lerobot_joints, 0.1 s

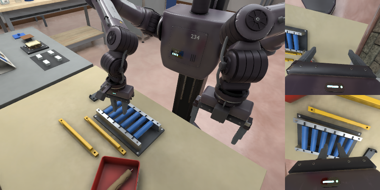R joints 125 21 -120 98 -70 31 -31, 488 -90 88, -1 0 -100, 24 -97 -1, 32. L joints -26 143 40 108 -73 43 145, 451 242 185, 0 0 -100, 0 100 0, 110. Torso joints 630. Base. Camera 808 245 570, -61 -43 -66, -58 81 1
{"right_j1.pos": 125.4, "right_j2.pos": 21.4, "right_j3.pos": -120.0, "right_j4.pos": 98.1, "right_j5.pos": -69.7, "right_j6.pos": 30.6, "right_j7.pos": -30.7, "right_grip.pos": 29, "left_j1.pos": -26.0, "left_j2.pos": 142.5, "left_j3.pos": 40.2, "left_j4.pos": 108.3, "left_j5.pos": -73.5, "left_j6.pos": 43.0, "left_j7.pos": 145.3, "left_grip.pos": 100, "t1.pos": 630.4, "forward.pos": 0.0, "left.pos": 0.0, "turn_left.pos": 0.0}

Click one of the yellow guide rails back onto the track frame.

{"right_j1.pos": 126.8, "right_j2.pos": 19.9, "right_j3.pos": -123.2, "right_j4.pos": 96.1, "right_j5.pos": -67.2, "right_j6.pos": 32.4, "right_j7.pos": -40.6, "right_grip.pos": 29, "left_j1.pos": -25.9, "left_j2.pos": 142.6, "left_j3.pos": 40.3, "left_j4.pos": 108.3, "left_j5.pos": -73.6, "left_j6.pos": 43.2, "left_j7.pos": 145.2, "left_grip.pos": 100, "t1.pos": 629.5, "forward.pos": 0.0, "left.pos": 0.0, "turn_left.pos": 0.0}
